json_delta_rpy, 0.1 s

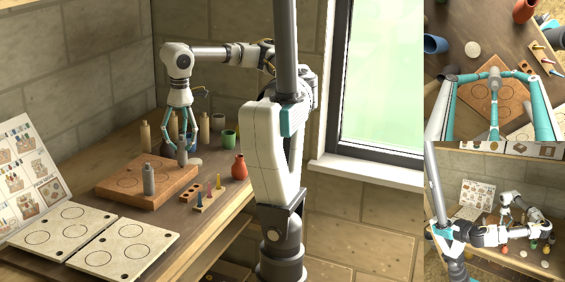R 439 -218 127, 0 1 -100, -31 95 1, 28, tips 0 -20 199, 18 11 199, -18 10 199. Base. Camera -429 1189 887, 43 -80 -41, -88 -47 -2

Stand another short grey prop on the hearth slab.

{"arm": {"position": {"x": -0.1, "y": 0.2, "z": -3.0}, "grip": 0.08}}
